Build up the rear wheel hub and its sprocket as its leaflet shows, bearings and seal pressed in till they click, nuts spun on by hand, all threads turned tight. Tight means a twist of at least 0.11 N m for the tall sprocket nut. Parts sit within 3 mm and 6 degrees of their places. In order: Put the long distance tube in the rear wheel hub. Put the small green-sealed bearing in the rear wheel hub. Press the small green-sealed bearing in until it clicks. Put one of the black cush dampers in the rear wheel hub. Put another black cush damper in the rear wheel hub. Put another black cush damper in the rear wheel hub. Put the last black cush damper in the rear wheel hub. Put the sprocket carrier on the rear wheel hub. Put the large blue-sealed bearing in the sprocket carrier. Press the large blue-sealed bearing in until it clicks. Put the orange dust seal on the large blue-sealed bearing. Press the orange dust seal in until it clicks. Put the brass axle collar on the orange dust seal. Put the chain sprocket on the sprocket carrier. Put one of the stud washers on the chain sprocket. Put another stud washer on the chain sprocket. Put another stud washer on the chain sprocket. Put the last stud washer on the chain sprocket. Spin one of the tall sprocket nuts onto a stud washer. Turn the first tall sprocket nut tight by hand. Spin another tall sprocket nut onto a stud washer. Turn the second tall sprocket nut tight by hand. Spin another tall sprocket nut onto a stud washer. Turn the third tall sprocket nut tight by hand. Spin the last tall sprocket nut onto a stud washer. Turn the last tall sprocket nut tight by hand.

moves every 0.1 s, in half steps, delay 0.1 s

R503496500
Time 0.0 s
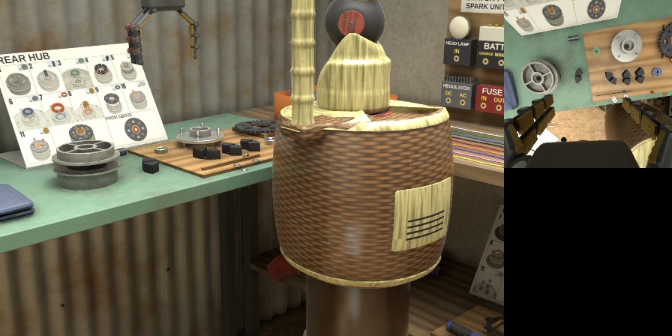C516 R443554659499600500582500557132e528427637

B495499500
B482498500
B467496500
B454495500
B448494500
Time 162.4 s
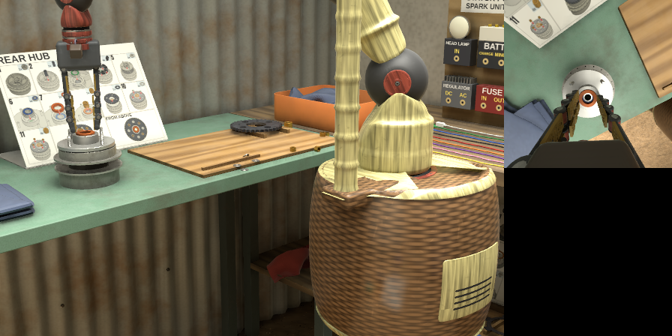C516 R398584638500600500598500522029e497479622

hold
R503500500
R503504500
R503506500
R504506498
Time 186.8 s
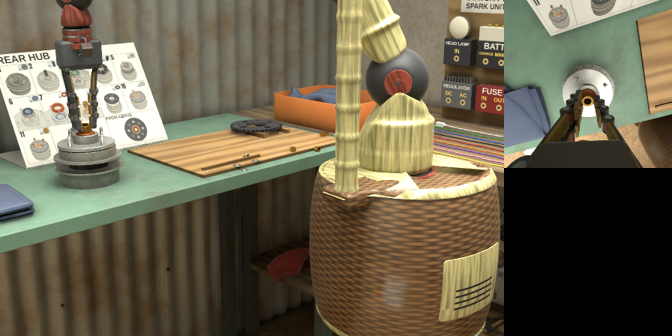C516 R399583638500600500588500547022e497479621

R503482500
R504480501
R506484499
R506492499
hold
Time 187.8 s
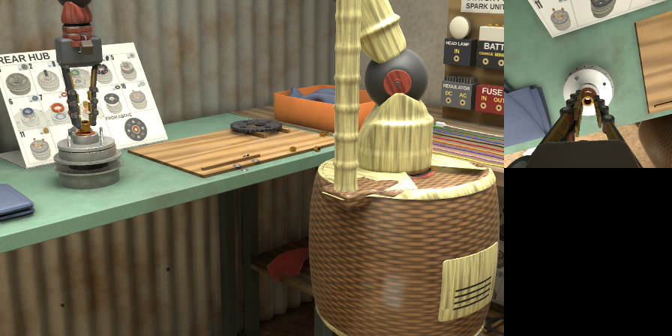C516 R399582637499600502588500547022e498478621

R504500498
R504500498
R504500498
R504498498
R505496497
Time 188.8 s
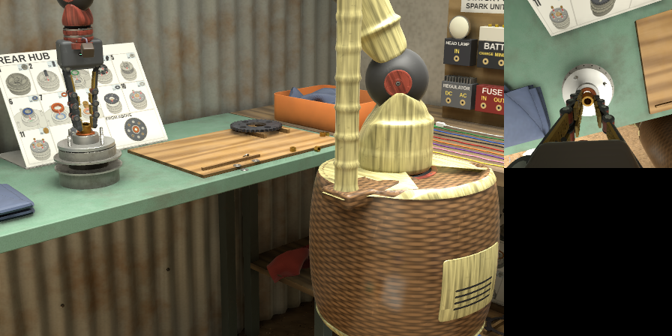C516 R399583637500600500588500547022e497479621

R502498504485500493500
R502496504487500494500
R500498503491500495500
R502500501
R504500501
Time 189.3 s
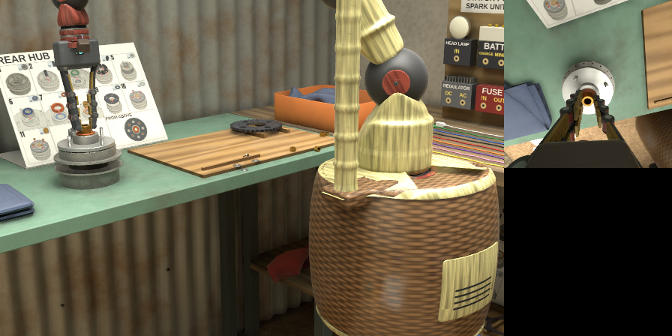C516 R398584638506599490588500547022e493483625

R503500500
R503500500
R503502500
hold
hold
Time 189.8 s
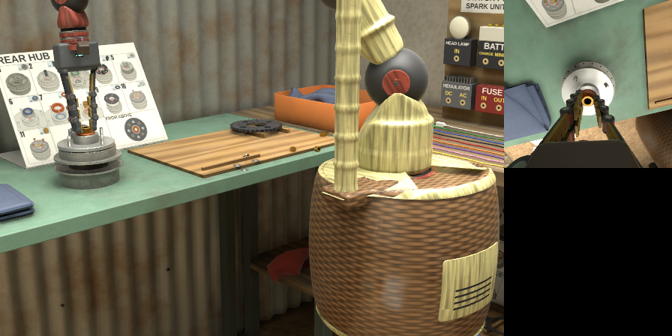C516 R398585638505599490588500547022e493483625

hold
R503498500
hold
hold
R503500500500500500510
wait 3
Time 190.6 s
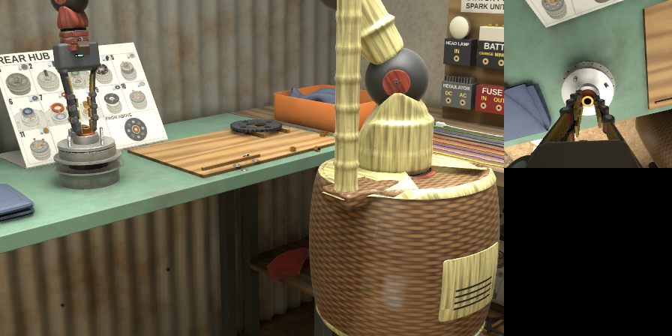C516 R398585638506599490588500547027e493483625

hold
hold
hold
hold
R504474501
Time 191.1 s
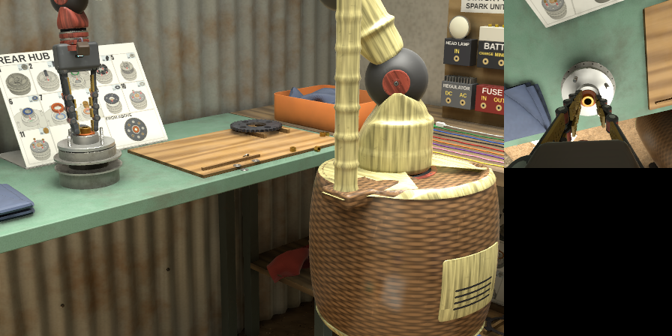C516 R398585638505599490588500547032e493483625

R509454505500500500540
R527454530499500502540
R555474559496498499540
R576488584493496496540
R583494595491496495540
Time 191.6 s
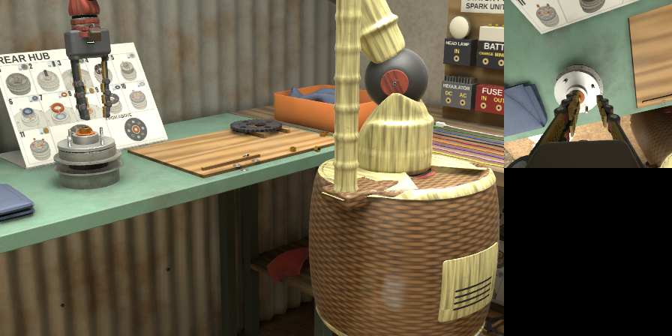C516 R408578649506599488588501548044e500477630

R584496596491496492540
R584496596491496492540
R584496596491494492540
R587496596491494492540
R585496594489494491540
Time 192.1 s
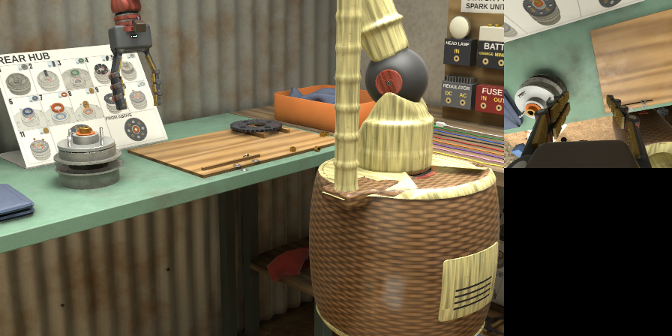C516 R429578674512597479585501552087e509475642

R584496596489494491538
R584496596489494491500
R586496597489494491500
R587496596489494491500
R586496597489494491500
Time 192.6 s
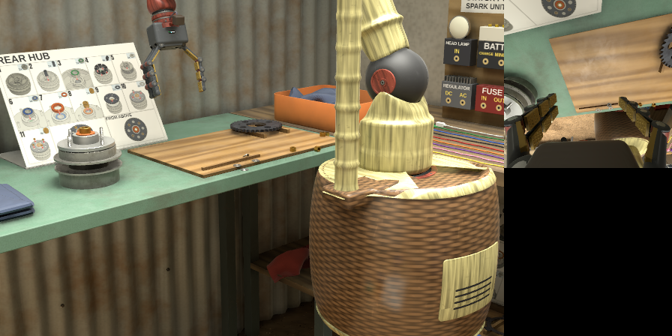C516 R451578699520593469583501556125e514478656

R586498597491494490500
R586498597489494488500
R586496597491494490500
R584498596491494490500
R584498596491494490500
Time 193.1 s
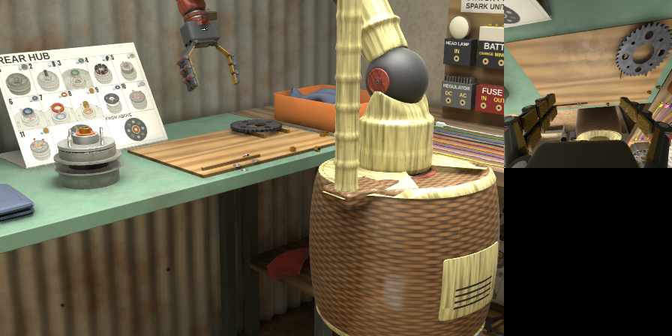C516 R473578724528588461580501560125e518486673

R585506594491494490500
R579530589492494491500
R569558576492494491500
R551588555494494492500
R533600535494494492500
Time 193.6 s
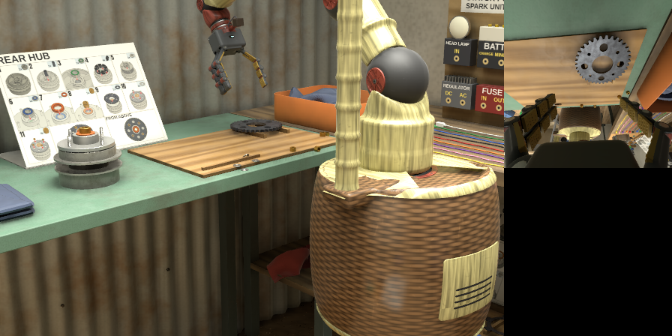C516 R491589745536582455577501564125e520502690

R518594515
R507574504499498494500
R501540498501498498500
hold
hold
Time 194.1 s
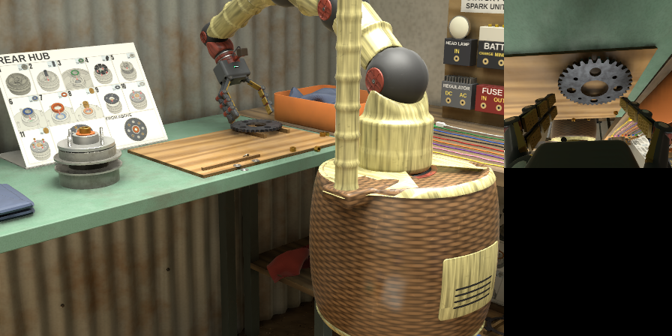C516 R494605748539579454576500565125e518512695

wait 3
R501498498
R501498498
hold
hold
R500508497
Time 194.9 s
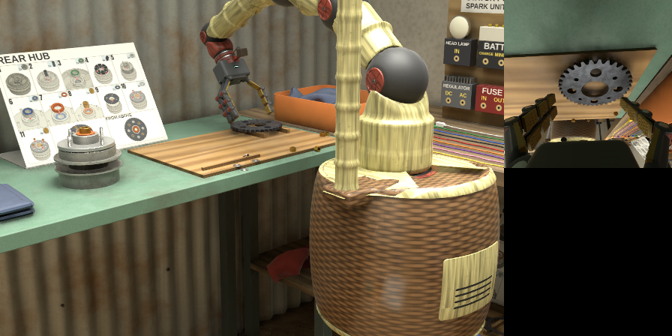C516 R493605747539580454576500565125e518512695

R498518496
R500520497
R501516498500500500493
R504512498
R503508497
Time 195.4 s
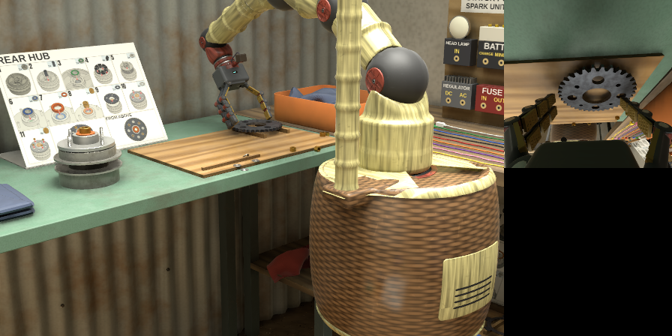C516 R493610747539579454576500565125e517515696

R501502498
R501502498
R503500500
R502498501
hold
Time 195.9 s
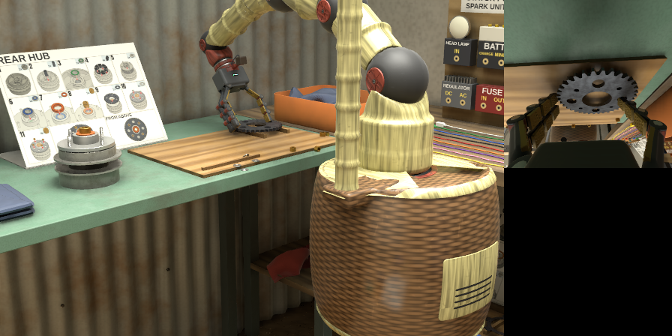C516 R493611748540580454576500565118e517516696

R502496501
hold
R503496500500500500481
hold
hold
hold
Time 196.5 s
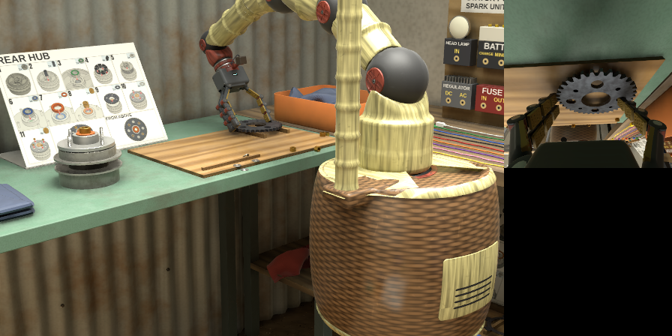C516 R493611748540579454576500565117e517516696

hold
R501498498
hold
hold
hold
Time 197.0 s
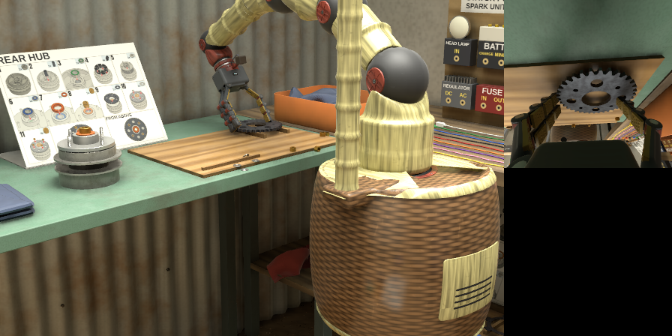C516 R493610748540579454576499565113e516517696

hold
R501466498500496503500
R500428497500492503500
R494388492502488501500
R487368481501484498500
R474368465500480500500
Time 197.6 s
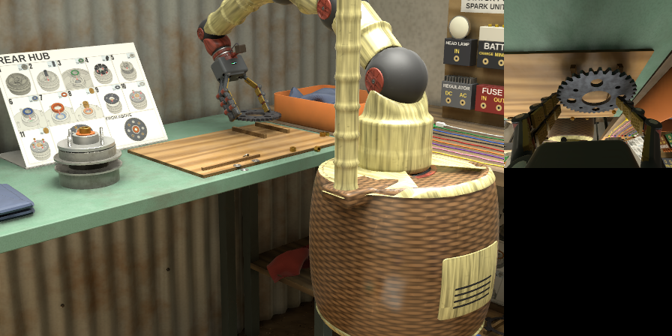C516 R492596747542580457572500570113e517506691

R460384448500480500500
R444420427500478497500
R429452410500476497500
R423478399498476499500
R421486398500476500500
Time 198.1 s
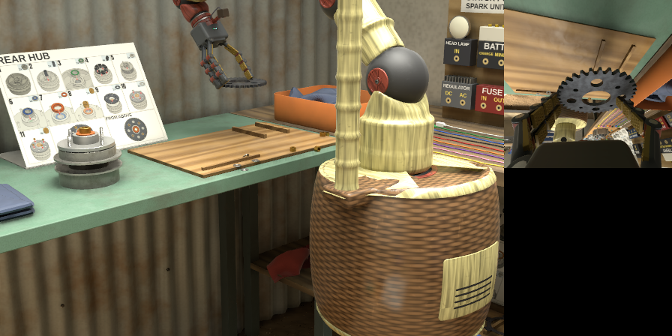C516 R478576730550580466556500583113e510493674

R423492399500476500500
R423492399500476500500
R423492399500474500500
R421494401500474500500
R423494399500474500500
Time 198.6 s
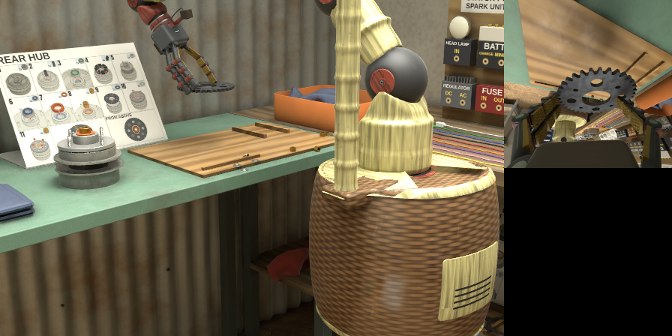C516 R457575704557579479535499594113e499490658

R423494399499474502500
R423492399499474502500
R423494399500476500500
R423494399500476500500
R421494401500476500500
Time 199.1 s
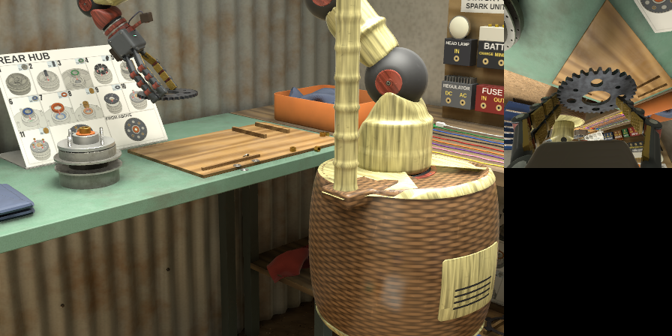C516 R438575680560579492515499599113e489492645

R421494401500476500500
R423494399500478500500
R424494398499478502500
R429496404500480503500
R448498428502486501500
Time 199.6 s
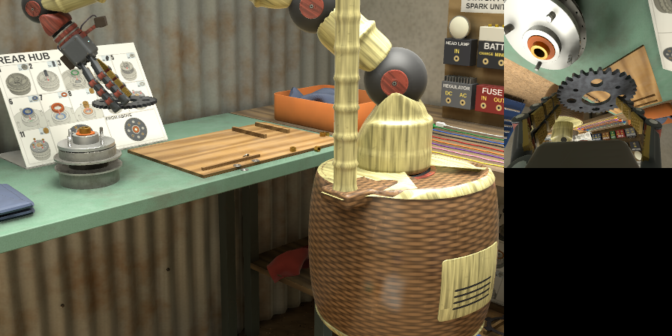C516 R414575652561579506491500600113e474504626

R469498456500492500500
R482498475499496502500e469546487
R485498480499496502500
R491498482
R499500489
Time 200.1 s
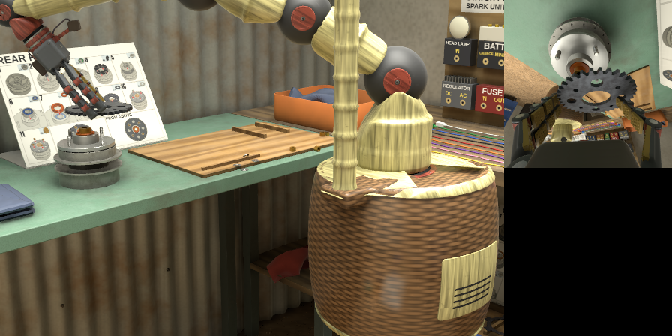C516 R405576641560580510484500599113e469511622

Re488516498
R506492499502500501500
hold
hold
hold
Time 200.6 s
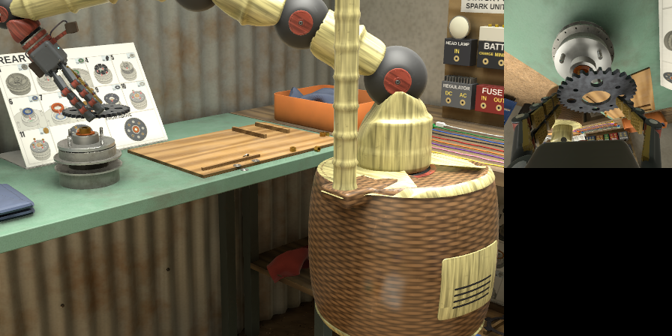C516 R405577640560580510484500599113e469510621

hold
hold
R507492501
hold
R507492501
R506492499
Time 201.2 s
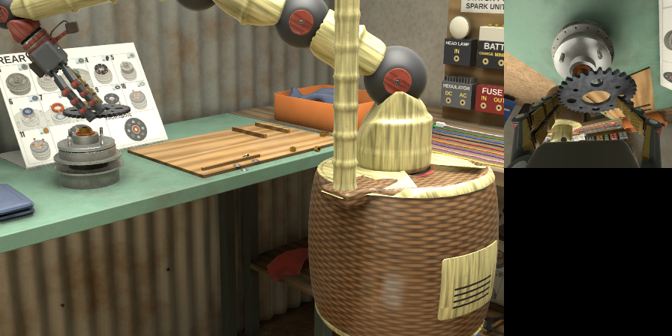C516 R406577641560579510484500599113e469509621

hold
R503492497503498500500
R499492492503482500500
R494492485500462500500
R496494486500440500500
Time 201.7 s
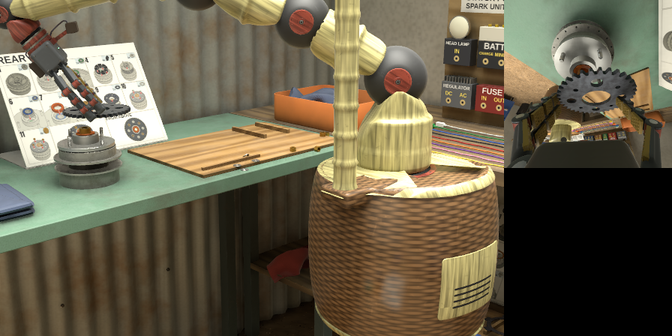C516 R405577640559579516475499597113e469508618

R499496494502424501500
R502498501502414501500
R500496503500410500500
R499498502500412500500
R498498499500412500500
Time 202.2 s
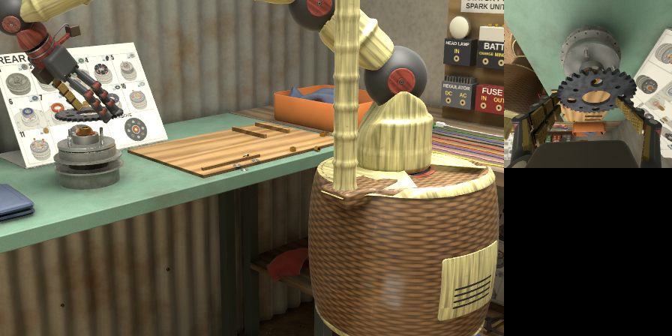C516 R404578639535579551418500557113e483489606

R497498497500412500500
R497498497500414500500
R500506497499426502500
R503514497499444502500
R503512497500468500500
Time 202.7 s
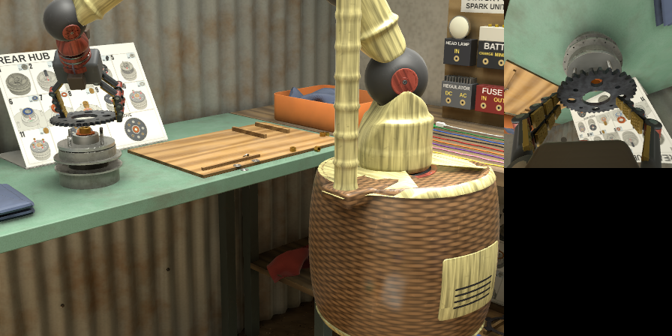C516 R403581639492579561401499488113e501473604

hold
hold
hold
R506492499499500502500
hold
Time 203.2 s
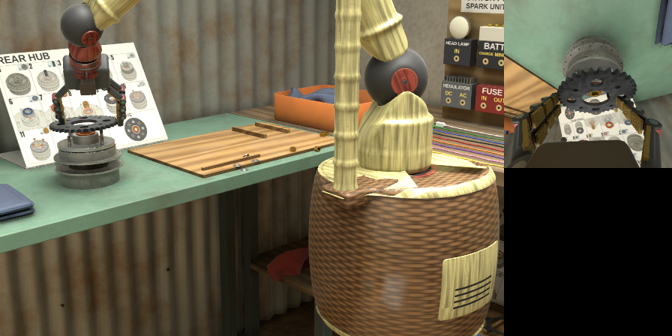C516 R402583639487579560402500479113e502473604

R504496498500502503500
R504504498501502506500
R505508497501502506500
R505504497
R504498498
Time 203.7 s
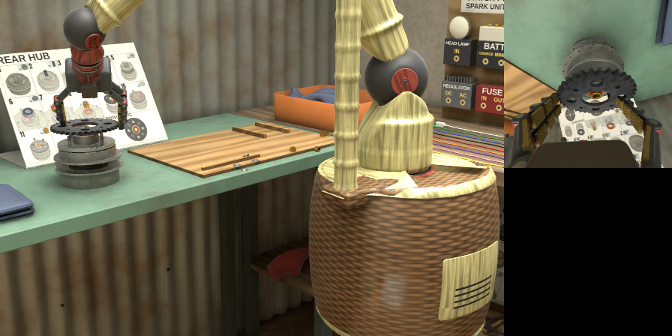C516 R403585639486579560402497480113e501473604

R503498500
R503500500500502503500
R504500498501502506500
R507500498499500507500
R508500499498498509500
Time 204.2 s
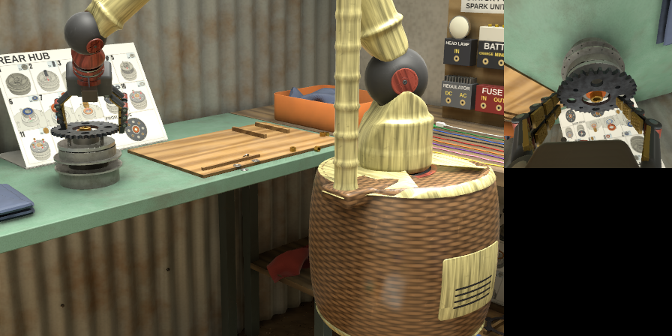C516 R403587639485578560402495481113e502473604

R507500501498500509500
R507500501
R503496500
R501496498
R501496498500500500500
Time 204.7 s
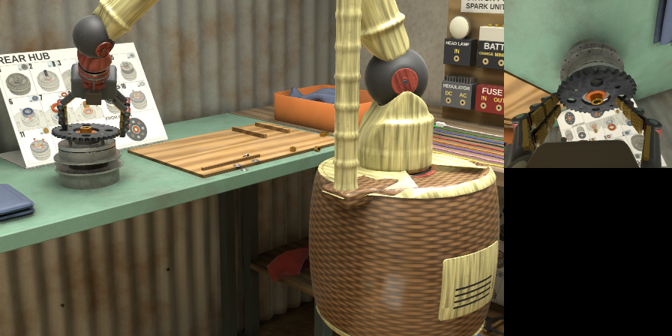C516 R403588639481578560402491481113e502473604

R501494498501500498500
R501494498501500496500
R501496498501500493500
R503496497501500493500
hold
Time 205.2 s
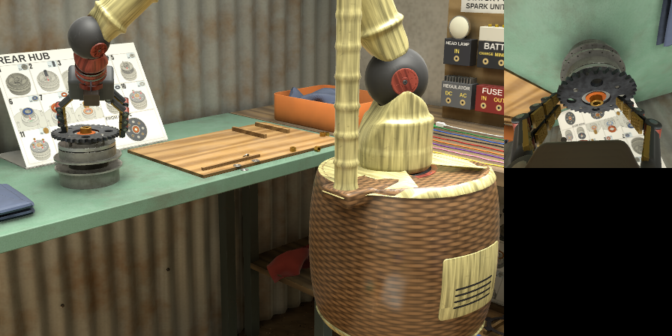C516 R403589639484579560402495481113e501474604

hold
hold
hold
R503494500
R500494500502500501500
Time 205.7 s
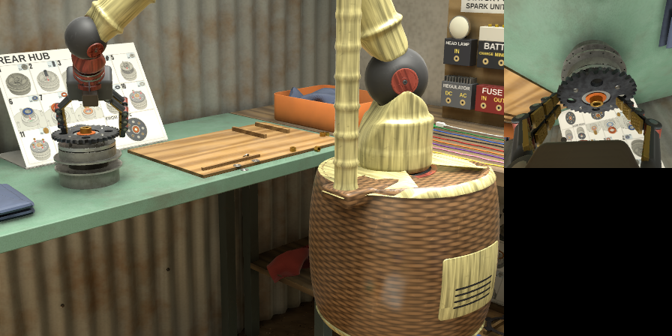C516 R403589639486579560402497481113e500475604

R500492500
hold
hold
hold
R503500500
R503508500
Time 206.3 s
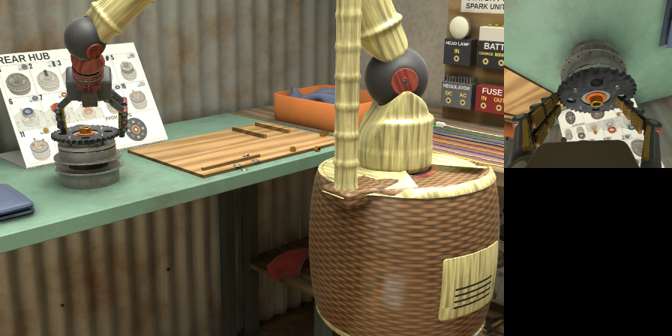C516 R403589639486578561402497481113e499475604

R503512500
R503506500
R503500500
R503498500
hold
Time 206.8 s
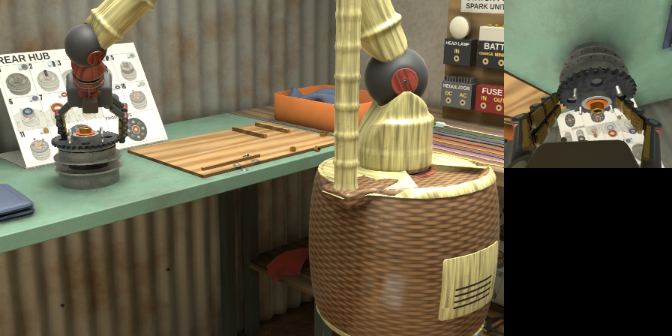C516 R403592639486578560402497481113e498476604

hold
R503498500500500500511
hold
hold
hold
hold
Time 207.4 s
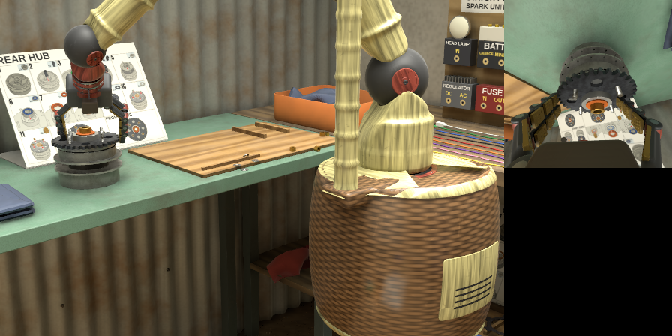C516 R403592639486578561402498481118e498477604

hold
hold
hold
R504482498
R503468500
R503456500
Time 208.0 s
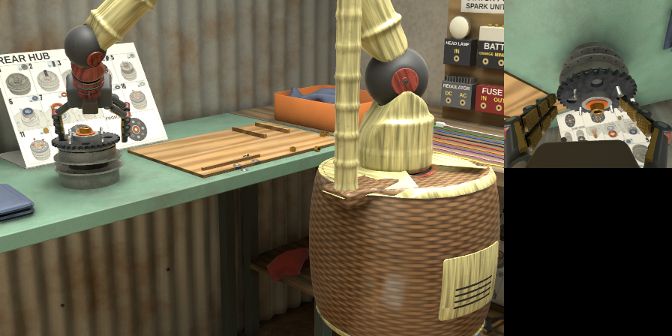C516 R403591639486578561402498481124e499476604

R503454500
R503450500
R510448501500502500460
R548460508496508499460
R592478514490516497460
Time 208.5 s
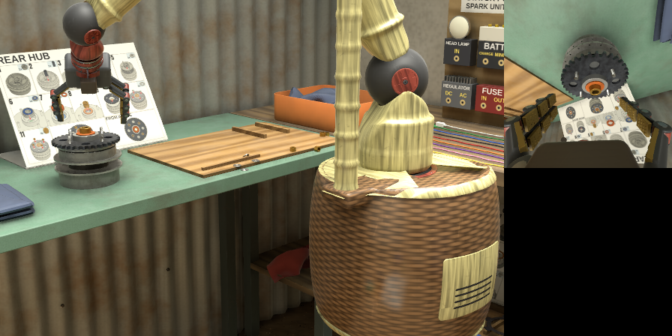C516 R404579639486579560402497481124e505470605

R622492519483526496500
R631494521477536494500
R634498520472542493500
R632500519471544494500
R632498519468546497500
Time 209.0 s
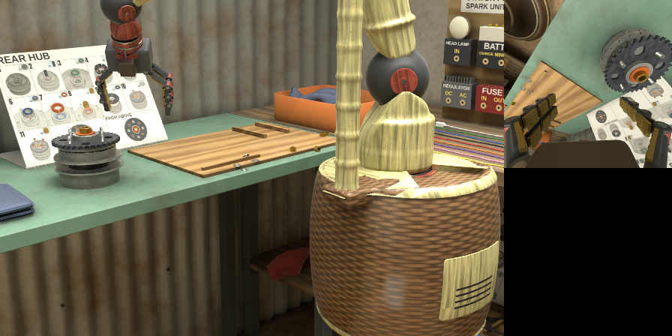C516 R435578644503589546400499509122e523460611

R635498519467546499460
R635500519467546502460
R632508519469546503460
R619532516471546507460
R603562513472544508460
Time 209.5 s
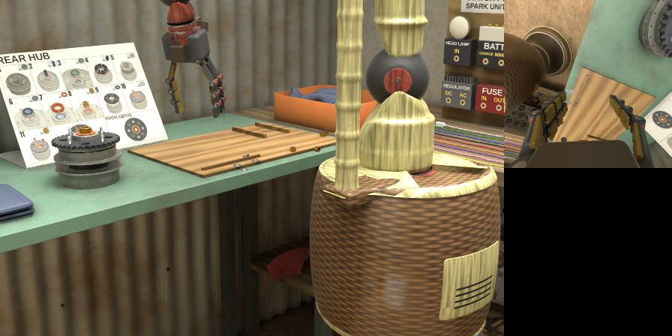C516 R468580649512598516412503547080e545453616

R576590509477538509460
R547602506480534509460
R526596500486524507466
R513574500492516504500
R507540498497508503500
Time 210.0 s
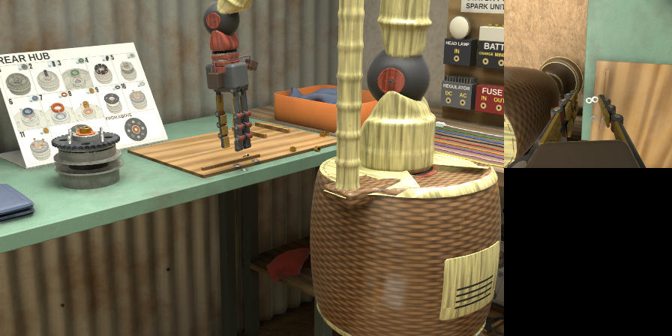C516 R482604650506600495428508569035e539457624

hold
hold
hold
R512494520500506500500
R521490541500512500500
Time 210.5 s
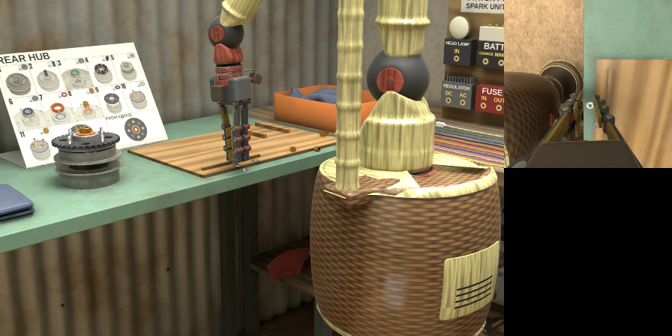C516 R483607650505600495430508571024e539458625

R527494549500516500500
R525500542500516500500
R515502526
R505500509
R503498500
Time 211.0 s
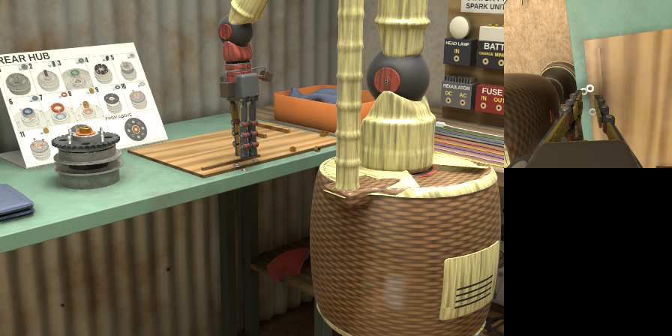C516 R487607660505600493439508579024e540458628

hold
hold
R508500494
R513504487
R516506484
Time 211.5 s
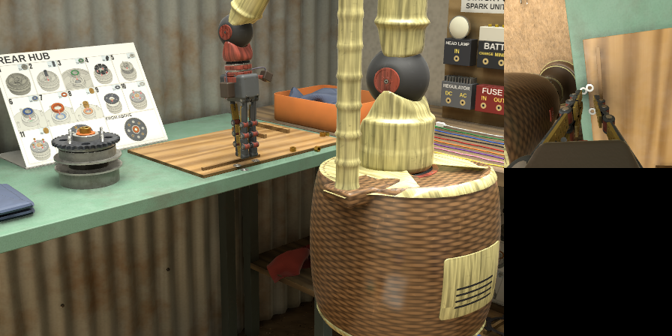C516 R488608659505600494438508578024e541458628

R514508486
R509510492
R505512497
R501510498
R501508498
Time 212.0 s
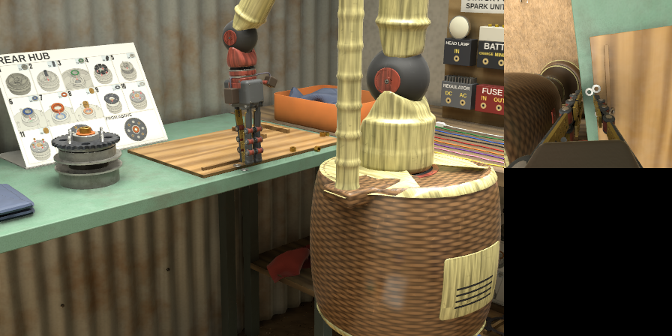C516 R490611657505600494438508578024e540459628

hold
hold
hold
R503500500
R503502500
R503504500
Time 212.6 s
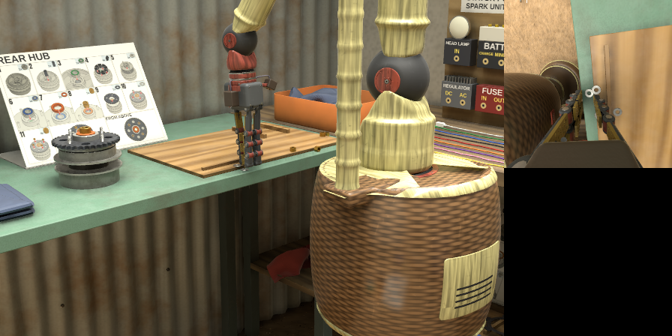C516 R490612657505600494438508578023e539459628

hold
hold
hold
R501500496
R498498490
